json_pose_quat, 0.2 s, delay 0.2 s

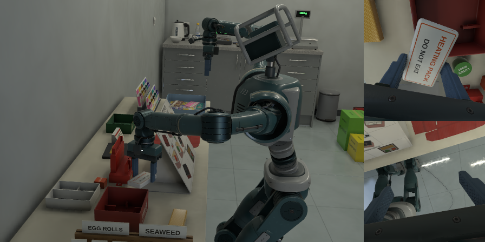R 286 -303 394, 0 0 -100, 0 -100 0, 110. L 448 321 131, 0 0 -100, 96 -29 0, 57. Base. Camera 171 1656 774, 11 -95 -31, -99 -13 4
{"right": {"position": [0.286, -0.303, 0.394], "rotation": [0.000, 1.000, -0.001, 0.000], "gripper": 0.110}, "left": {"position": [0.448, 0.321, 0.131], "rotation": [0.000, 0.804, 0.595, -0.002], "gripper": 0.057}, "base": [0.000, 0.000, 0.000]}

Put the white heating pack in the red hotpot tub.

{"left": {"position": [0.477, 0.336, 0.116], "rotation": [0.002, 0.700, 0.714, 0.002], "gripper": 0.047}}
